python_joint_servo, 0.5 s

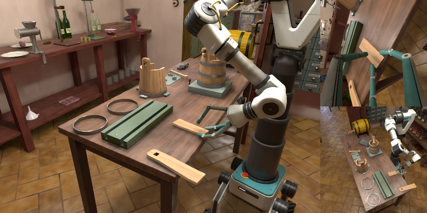R joints 77 6 -131 101 74 -105 15, 425 -162 24, 9 -79 -61, 2 62 -79, 45, tips 0 -27 198, 28 12 199, -28 12 199. Torso joints 454. Base. Camera 1121 230 517, -67 -59 -45, -66 75 0
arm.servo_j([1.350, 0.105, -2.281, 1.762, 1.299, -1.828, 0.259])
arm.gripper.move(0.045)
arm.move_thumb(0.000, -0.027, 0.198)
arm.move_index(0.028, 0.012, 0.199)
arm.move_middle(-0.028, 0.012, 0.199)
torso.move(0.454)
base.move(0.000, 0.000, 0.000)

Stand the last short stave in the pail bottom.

arm.servo_j([1.339, 0.096, -2.282, 1.746, 1.296, -1.825, 0.257])
arm.gripper.move(0.024)
arm.move_thumb(0.000, -0.020, 0.196)
arm.move_index(0.013, 0.007, 0.195)
arm.move_middle(-0.013, 0.008, 0.195)
